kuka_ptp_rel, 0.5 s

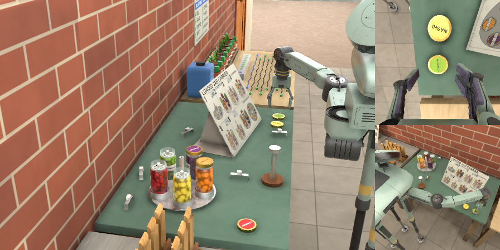R joints 95 100 -87 46 -85 98 -138, 444 -645 69, 0 0 -100, 100 0 0, 81. Torso joints 617. Base. Camera 423 1407 848, 21 -89 -40, -98 -22 -1

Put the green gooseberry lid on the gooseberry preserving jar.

PTP_REL {A1 1.20, A2 -2.68, A3 -1.01, A4 2.92, A5 -0.99, A6 -2.76, A7 1.91}
GRIP(71.5)
